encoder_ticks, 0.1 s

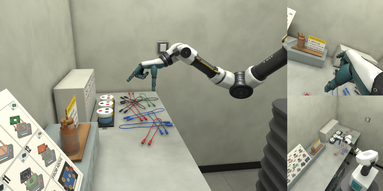R joints 22 35 104 45 -63 14, 583 -342 261, 34 30 -89, 94 -2 35, 72, tips 15 -12 123, 15 105 124, 6 43 74, -10 40 66, -21 39 60. Torso joints 452. Base. Camera 522 536 512, 5 -94 -33, -100 -6 0
2301,2448,3227,2560,1327,2206,72,15,-12,123,15,105,124,6,43,74,-10,40,66,-21,39,60,452,0,0,2048

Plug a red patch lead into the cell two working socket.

2307,2426,3222,2551,1321,2198,72,15,-12,123,16,106,124,6,43,74,-10,40,66,-21,38,60,452,0,0,2048
